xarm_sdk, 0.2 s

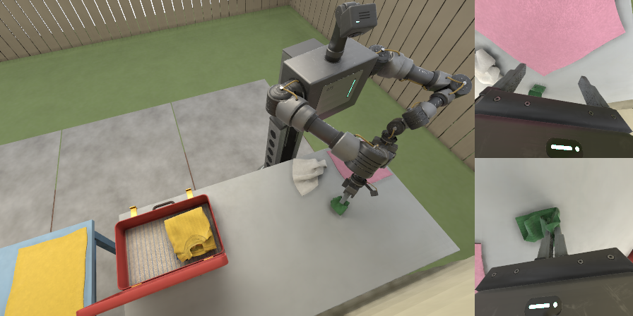R 443 -86 74, 14 -37 -92, 32 -86 39, 5. L 361 187 111, 16 -34 -93, 91 42 0, 104. Base. Camera 626 -744 1146, -51 26 -82, 49 87 -3
right.set_servo_cartesian([443.2, -85.9, 74.0, 156.9, -0.1, 20.4])
right.set_gripper_position(40)
left.set_servo_cartesian([360.5, 186.6, 111.0, 179.9, 21.9, 114.6])
left.set_gripper_position(803)
base.move(0.0, 0.0, 0.0)

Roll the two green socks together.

right.set_servo_cartesian([439.3, -76.3, 67.1, 153.5, 0.1, 20.9])
right.set_gripper_position(29)
left.set_servo_cartesian([360.6, 186.3, 111.0, 179.9, 21.9, 114.6])
base.move(0.1, 0.0, 0.0)
